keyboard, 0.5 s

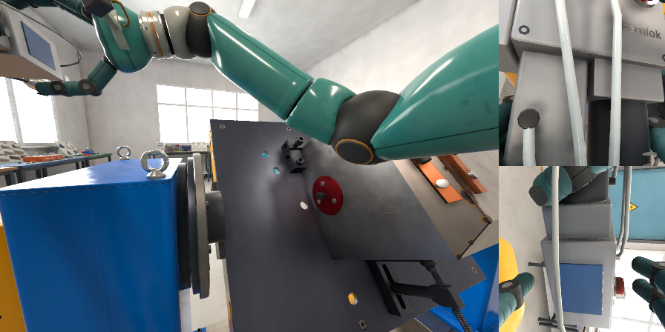R -298 -130 248, -94 23 -26, -20 -97 -11, 92, tips 0 -54 146, 12 54 147, -12 56 147. L -300 -103 159, 3 81 58, 85 -32 41, 71, tips 0 51 144, 12 -39 146, -12 -36 145. Base. Head -20 8. Camera 1084, 0 14 99, 100 0 0

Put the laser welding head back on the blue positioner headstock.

R> d63 r11 w15 e2 L> x15
